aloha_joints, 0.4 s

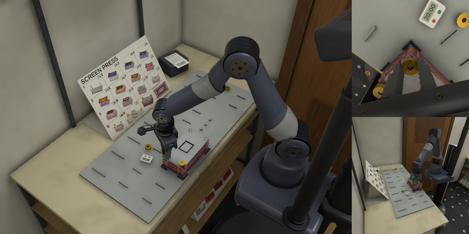R joints -25 39 93 0 48 -36, 453 187 101, 0 0 -100, 88 -47 0, 25. Torso joints 556. Base. Camera -94 852 1153, 42 -57 -71, -80 -60 -1
[-0.444, 0.681, 1.624, -0.002, 0.841, -0.633, 0.23, 0.556, 0.000, 0.000, 0.000]

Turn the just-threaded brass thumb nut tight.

[-0.445, 0.683, 1.620, -0.001, 0.844, 0.255, 0.12, 0.556, 0.000, 0.000, 0.000]
